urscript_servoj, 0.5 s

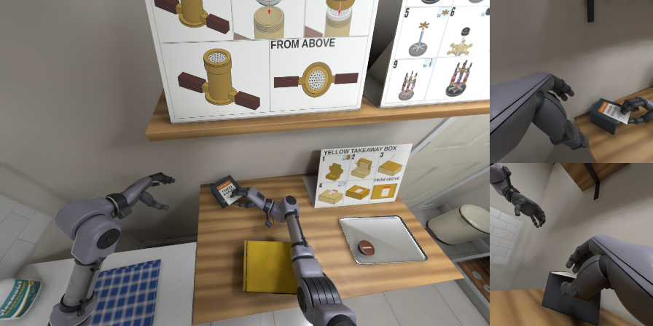R joints 30 -4 53 98 -67 -79, 594 46 77, 12 89 -44, 46 34 82, 28, tips 15 26 124, 23 70 125, 5 68 125, -11 40 66, -27 38 59. L joints 10 35 129 46 -72 37, 523 272 259, 22 -50 -84, -97 -4 -23, 79, tips 15 1 124, 25 -94 126, 5 -94 125, -15 -94 122, -37 -90 109. Torso joints 652. Base. Head 0 50. Camera 237 0 766, 64 0 -77, 0 -100 0
servoj([0.5315, -0.0773, 0.9189, 1.7143, -1.1618, -1.3822]) # right
rq_move(181) # right
set_thumb([0.015, 0.026, 0.124]) # right
set_index([0.023, 0.070, 0.125]) # right
set_middle([0.005, 0.068, 0.125]) # right
set_ring([-0.011, 0.040, 0.066]) # right
set_little([-0.027, 0.038, 0.059]) # right
servoj([0.1805, 0.6052, 2.2438, 0.8028, -1.2615, 0.6477]) # left
rq_move(44) # left
set_thumb([0.015, 0.001, 0.124]) # left
set_index([0.025, -0.094, 0.126]) # left
set_middle([0.005, -0.094, 0.125]) # left
set_ring([-0.015, -0.094, 0.122]) # left
set_little([-0.037, -0.090, 0.109]) # left
set_torso([0.652])
set_base([0.000, 0.000, 0.0000])
set_head([0.0017, 0.8730])

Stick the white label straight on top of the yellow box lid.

servoj([0.5437, -0.0802, 0.9000, 1.7110, -1.1582, -1.3902]) # right
rq_move(196) # right
set_thumb([0.015, 0.029, 0.124]) # right
set_index([0.022, 0.065, 0.125]) # right
set_middle([0.005, 0.062, 0.125]) # right
set_ring([-0.011, 0.040, 0.067]) # right
set_little([-0.027, 0.038, 0.060]) # right
servoj([0.1805, 0.6064, 2.2436, 0.8044, -1.2609, 0.6482]) # left
rq_move(45) # left
set_thumb([0.015, 0.000, 0.124]) # left
set_index([0.025, -0.093, 0.126]) # left
set_little([-0.037, -0.093, 0.107]) # left
